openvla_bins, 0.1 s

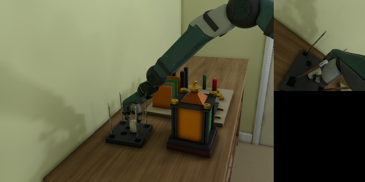R -15 122 1016, 7 92 38, -80 -18 57, 15, tips 15 26 124, 15 67 125, 6 45 63. Base. Camera 1353, -6 -92 -38

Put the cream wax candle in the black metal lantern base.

128 129 129 129 128 129 2 128 128 128 128 128 128 128 128 128 128 128 128
